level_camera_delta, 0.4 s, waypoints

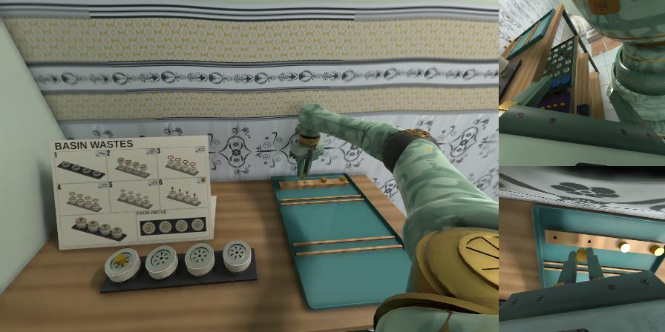R 197 428 615, 0 100 0, 91 -1 42, 19. L -142 525 9, 84 45 30, -6 63 -77, 110. Base. Head -43 33. Camera 506, 0 54 84, 100 0 0

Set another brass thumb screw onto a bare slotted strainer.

R379471402500470500492 L500500500 B500500500
